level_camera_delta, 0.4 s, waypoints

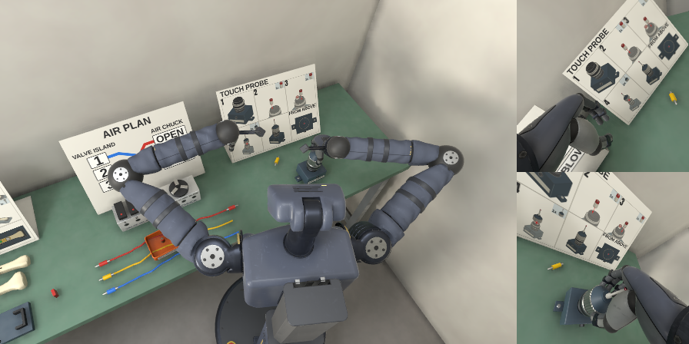R 274 1043 751, 0 100 0, -8 0 100, 49, tips 15 16 124, 21 80 125, 4 80 125, -13 75 121, -28 77 110. L -44 978 746, 0 100 0, 9 0 -100, 23, tips 15 -28 124, 23 -65 126, 6 -66 126, -10 -41 66, -21 -39 60. Base. Camera 1170, 5 84 54, 100 -5 0

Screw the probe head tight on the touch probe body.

R499500501499598500485t503522496i499485498m500492498r500499500l500499500 L500500500500500500499t500500500i500500500m500500500r500500500l500500500 B500500500
